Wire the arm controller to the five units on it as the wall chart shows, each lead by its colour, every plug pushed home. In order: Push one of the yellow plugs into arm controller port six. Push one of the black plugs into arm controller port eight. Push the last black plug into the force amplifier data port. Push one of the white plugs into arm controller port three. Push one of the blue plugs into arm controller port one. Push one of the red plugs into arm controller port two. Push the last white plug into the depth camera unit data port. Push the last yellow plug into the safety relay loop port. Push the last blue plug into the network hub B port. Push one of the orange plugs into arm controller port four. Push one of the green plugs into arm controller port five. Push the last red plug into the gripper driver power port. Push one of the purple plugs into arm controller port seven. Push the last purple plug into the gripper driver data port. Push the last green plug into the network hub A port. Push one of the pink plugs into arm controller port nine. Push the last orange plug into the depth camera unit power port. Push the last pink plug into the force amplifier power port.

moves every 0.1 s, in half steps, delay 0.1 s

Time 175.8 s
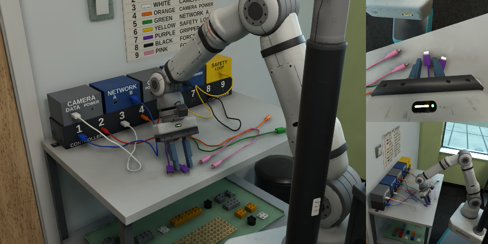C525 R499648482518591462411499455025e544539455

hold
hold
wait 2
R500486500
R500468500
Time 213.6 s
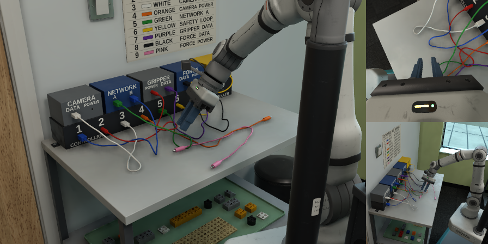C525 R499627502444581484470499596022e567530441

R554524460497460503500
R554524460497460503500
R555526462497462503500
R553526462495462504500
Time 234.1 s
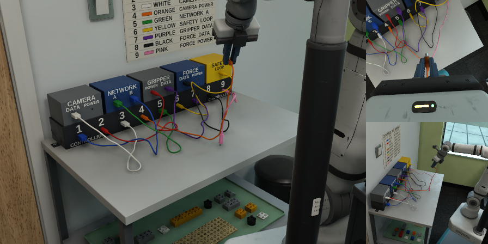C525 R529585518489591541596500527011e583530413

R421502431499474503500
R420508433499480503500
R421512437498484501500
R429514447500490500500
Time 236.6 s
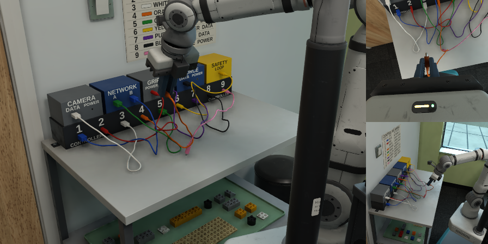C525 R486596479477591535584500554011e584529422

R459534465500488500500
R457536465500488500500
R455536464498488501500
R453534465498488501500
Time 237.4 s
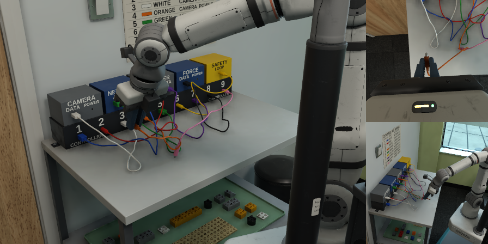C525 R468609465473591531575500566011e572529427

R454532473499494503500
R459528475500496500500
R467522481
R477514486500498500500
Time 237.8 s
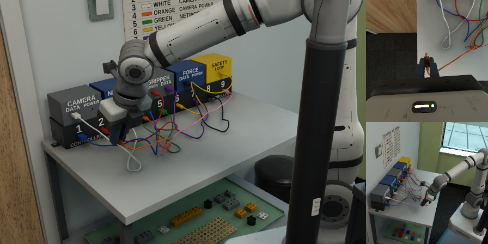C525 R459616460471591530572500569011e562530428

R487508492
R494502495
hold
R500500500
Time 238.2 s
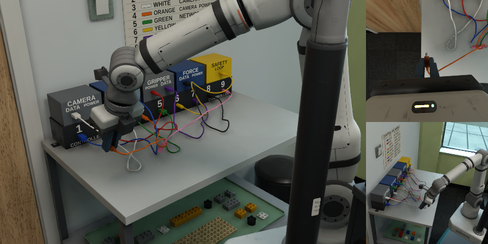C525 R455618458471591530571500570011e559530428

hold
hold
hold
hold
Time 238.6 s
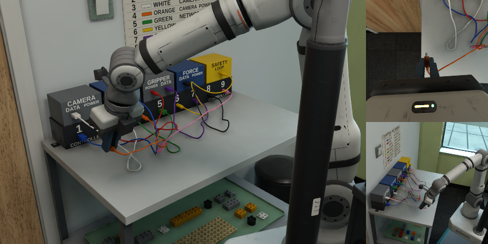C525 R455618458471591530572500570011e559530428

hold
hold
hold
hold
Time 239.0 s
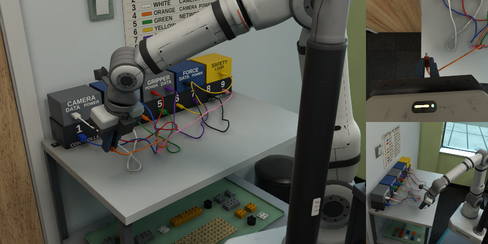C525 R455618458471591530572500570011e559530428

hold
hold
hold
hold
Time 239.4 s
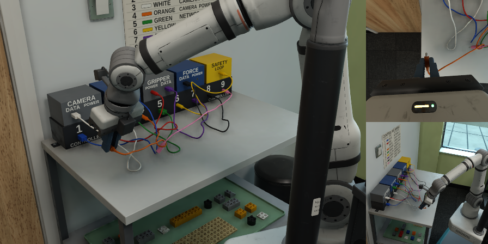C525 R455618458471591530572500570011e559530428

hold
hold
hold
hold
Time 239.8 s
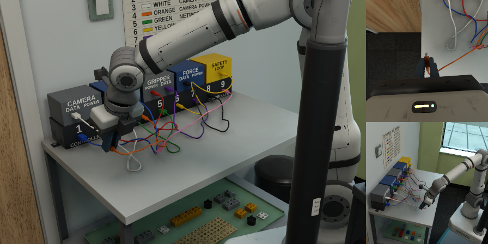C525 R455618458471591530572500570011e559530428

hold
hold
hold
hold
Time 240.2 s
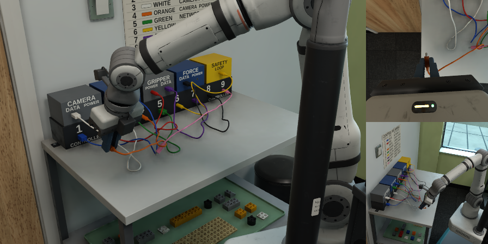C525 R455618458471591530572500570011e559530428

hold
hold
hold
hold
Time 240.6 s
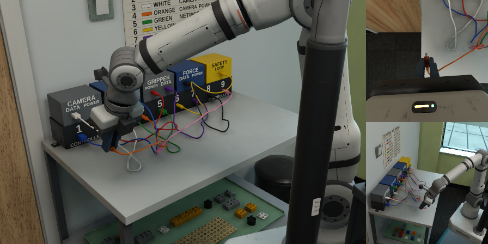C525 R455618458471591530572500570011e559530428

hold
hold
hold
R498496501
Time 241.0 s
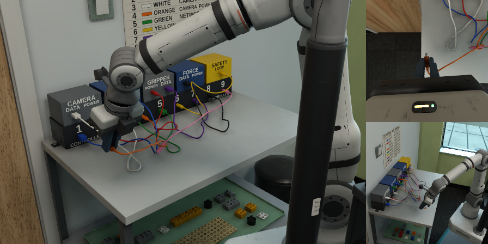C525 R455618458471591530572500570011e559530428

R493494504
R476494516
R459498528
R441498546500502500500
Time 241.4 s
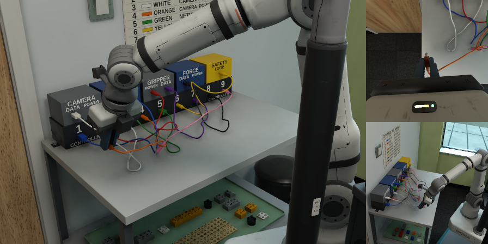C525 R453617459471591530571500570011e557531429

R431494562
R429490575501504502500
R436490581501506502500
R449486590501506502500
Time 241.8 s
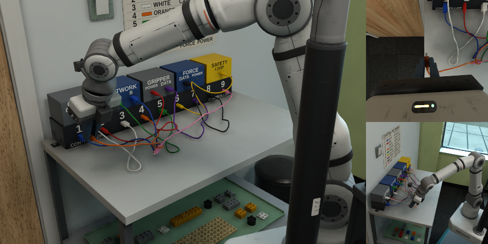C525 R438616473472591530573500568011e540536435

R459488597501506502500
R478490602503506503500
R490496602503508501500
R507500601503506501500
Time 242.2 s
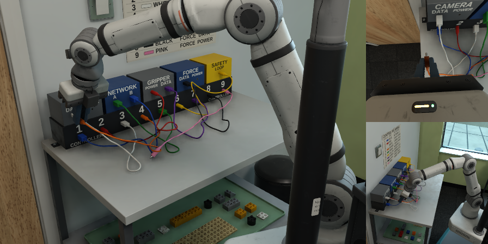C525 R431614494472591532576501565011e532540443

R515506600501504502500
R518512589501504502500
R516520577
R513532561502502499500
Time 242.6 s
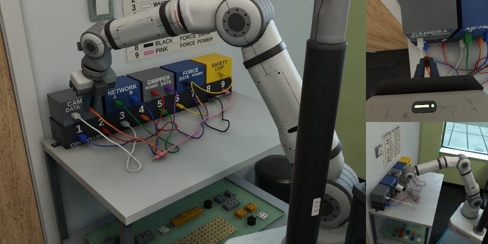C525 R433615512472590533578501563011e531543450

R509536549
R507532534
R504522520
R502508508
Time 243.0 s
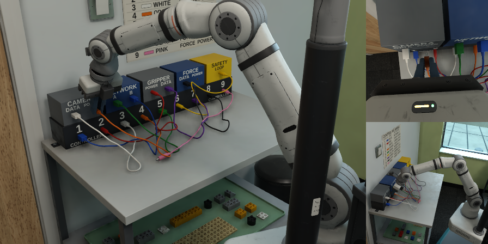C525 R436623523473590534578501562011e528546455

hold
R500500500
hold
hold
R499500503
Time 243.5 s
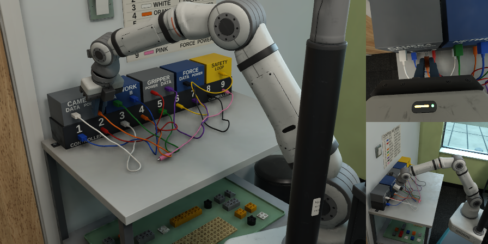C525 R436624523473590534578501562011e528546456

R495500506
R492500509
R492498509
R494498508
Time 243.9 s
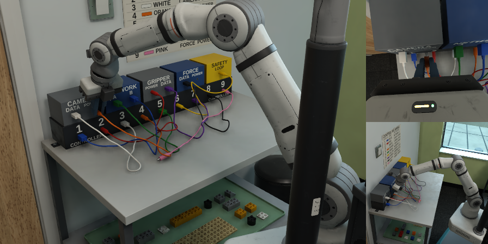C525 R435624525473590534579501562011e527547457

R494500508
R494500508
R494500508
R492498509
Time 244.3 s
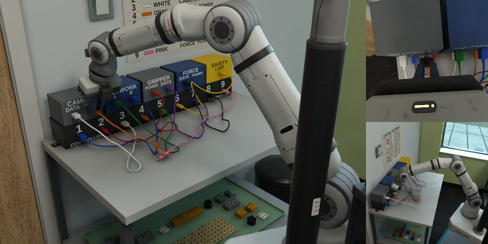C525 R433624526473590533578500562011e526548458

R493496511
R491496511
R490496514
hold
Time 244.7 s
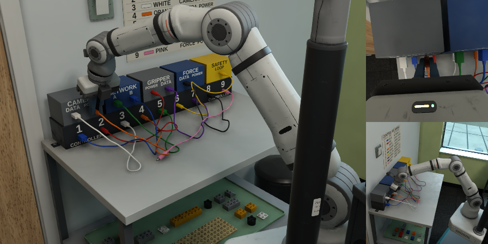C525 R433624527474591533578500562011e525549459

hold
hold
R499498503501500502500
R500500500500500500515
R500500500500500500511
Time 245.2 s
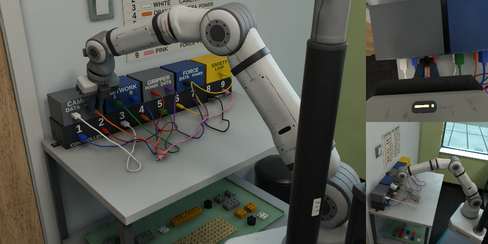C525 R432624528474591532578501562011e524549459

hold
hold
hold
hold
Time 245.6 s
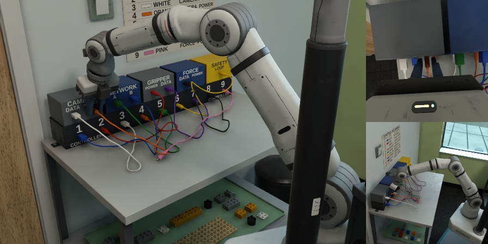C525 R432624528474591532578500562022e524549459

R502498499
R502486499
R502470499500500500494
R502442499500498500500
R508422499499494498500
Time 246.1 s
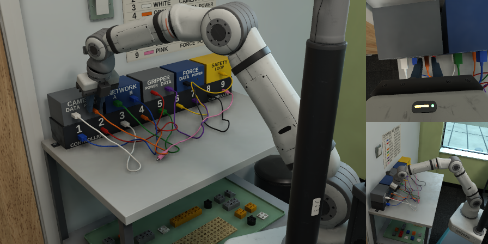C525 R433621527474591532578501562022e525549459

R518410498497486499505
R529416497497478497500
R537436497494470495500
R542456495494464494500
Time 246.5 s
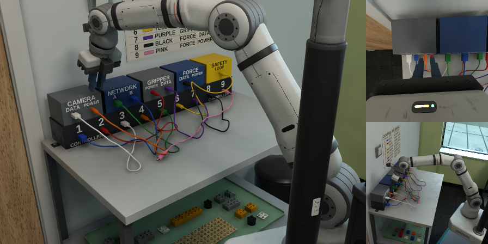C525 R437603527472592528570500571016e531545458

R547476496494462494500
R546488494496462493500
R547500496495464491500
R547508496497464490500
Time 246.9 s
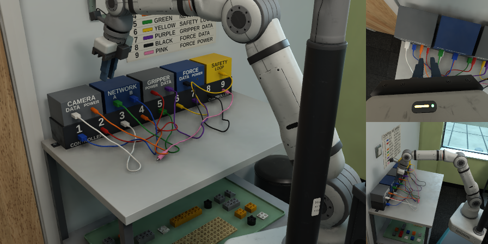C525 R446598526470594516548501588016e537542458

R547514496497462490500
R549518495498462492500
R549520495498462492500
R549524495497464490500
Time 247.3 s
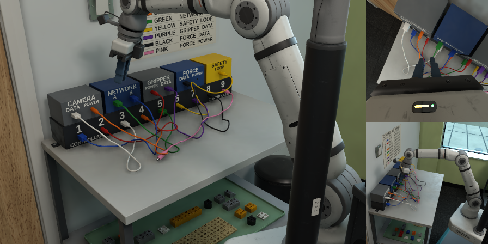C525 R455601525472596507526500596016e541541458

R546528494499464490500
R547530496499464490500
R547530496501462491500
R547534496501462491500
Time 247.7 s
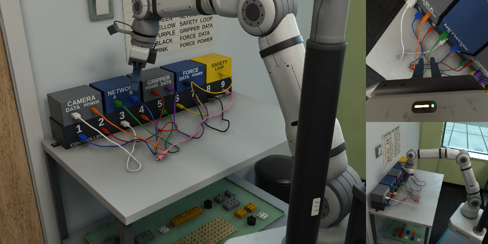C525 R465606524477597500500500600016e544540458

R547536496501462491500
R547538496501464489500
R547540496503464491500
R549542495503462491500
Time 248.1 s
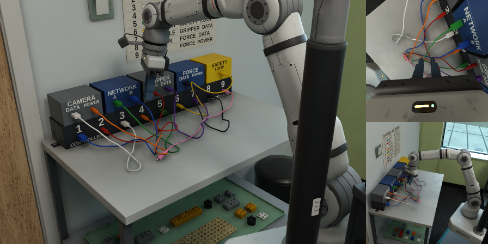C525 R475614523484599495473500596016e546539458

R549542495503462491500
R547544496504464492500
R546546494504464492500
R547548496506462492500
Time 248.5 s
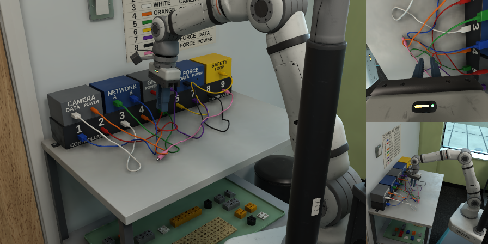C525 R485623522491599495448500585016e549538457

R545550496506462492500
R545550496506464494500
R541544495505470496500
R532538496505476496500
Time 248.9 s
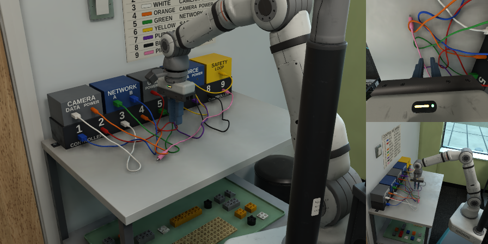C525 R495635521497600497425500566016e551537456

R522530497503482497500
R514522498503488497500
hold
R502502499
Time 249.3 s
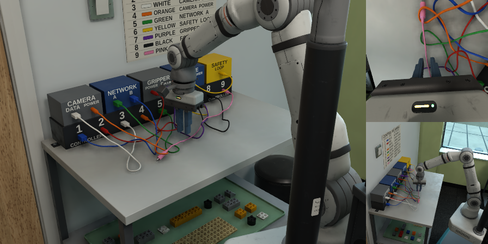C525 R500640521499600499418500557016e551537456

R500500500
hold
R500502500
R500510500
R498520501
R498528501
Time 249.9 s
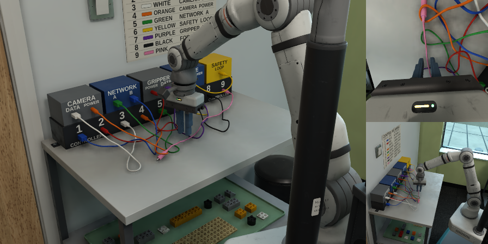C525 R500642521500600500418500557016e550537457

R498530501
R500528500
R500522500
R500514500
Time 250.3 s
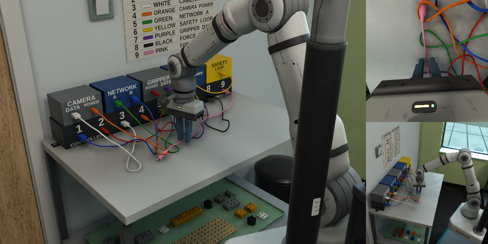C525 R500648521500600500418500557016e549539460

R500508500
hold
hold
R500502500498500501484
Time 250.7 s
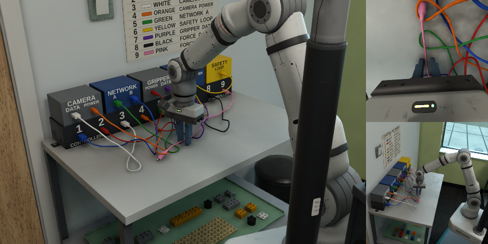C525 R500649521500600500418500557016e548539460

hold
hold
hold
hold
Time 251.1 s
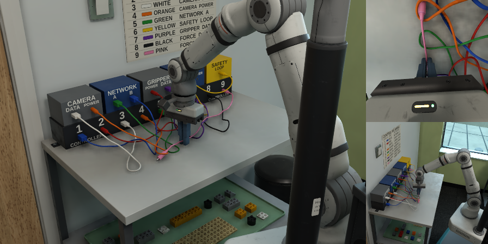C525 R500649521499600499418500557003e548539460

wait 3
R503496501
R505490503500502500500
R509480503500504500500
R512474505500504500500
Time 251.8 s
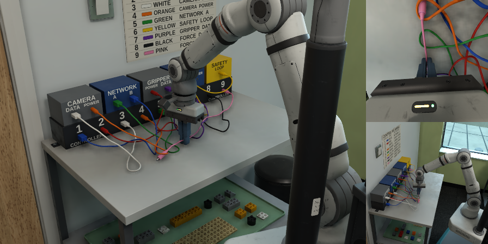C525 R500649521499600499418500558003e549539460

R513476506500504500500
R514482506500504500500
R519488507500508500500
R526492509500510500500
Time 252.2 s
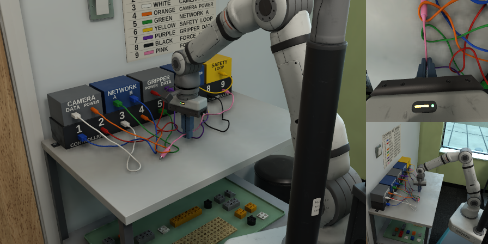C525 R503644522499600499420500561003e552537458

R535494512500512500500
R544492513500514500500
R546490513500516500500
R544492513499516498500
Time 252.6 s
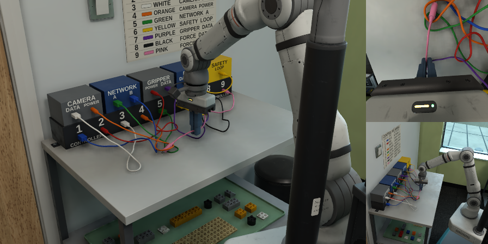C525 R511642525499600499427500568003e556536457

R537494511499514498500
R530496509500510500500
R521496506500508500500
R514496506
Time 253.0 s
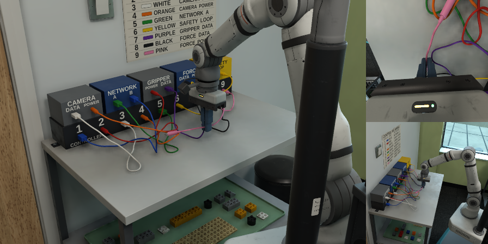C525 R517641527499600499433500574003e558535457

hold
hold
hold
hold
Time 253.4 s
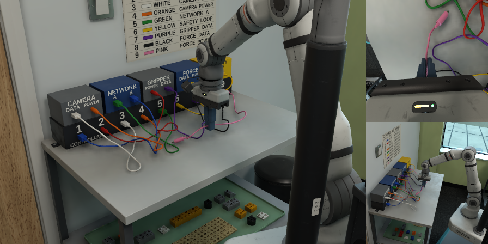C525 R519641528499600499434500575003e559535457

hold
hold
R508502498500502500500
R517506493500504500500
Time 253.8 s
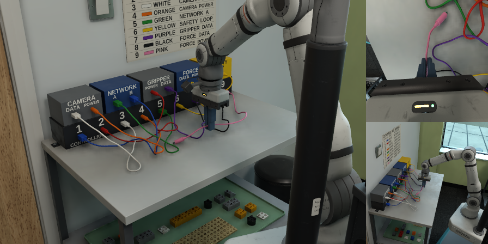C525 R519641528499600499434500575003e558535457

R532510488500508500500
R541512485500510500500
R546512481500510500500
R543512482500510500500
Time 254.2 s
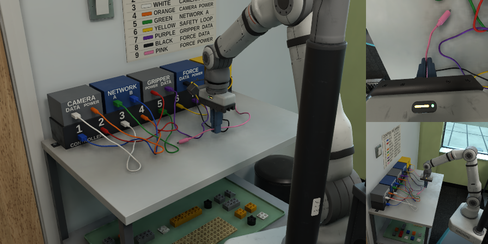C525 R525643526499600499438500578003e561534455

R534510487500508500500
R525510492500506500500
R519518494
R517522493500502500500
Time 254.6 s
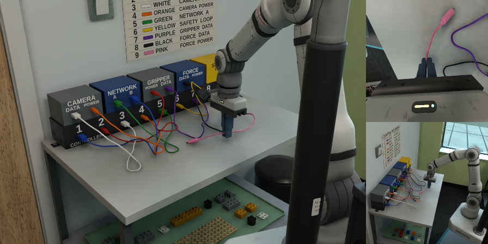C525 R532645523499600499443500582003e564533452

R515520493500502500500
R511514496
R506508498499502498500
hold
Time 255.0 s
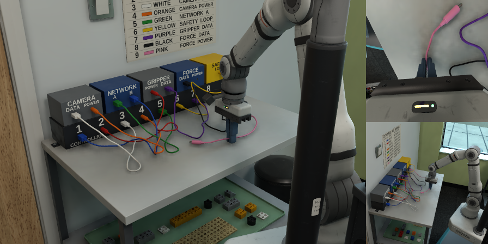C525 R536649522499600499444500583003e564533453

hold
hold
hold
hold
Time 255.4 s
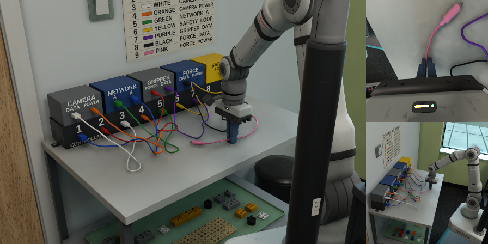C525 R536649522499600499444501583003e564533453

R500500500500500500515
R500500500500500500513
hold
hold
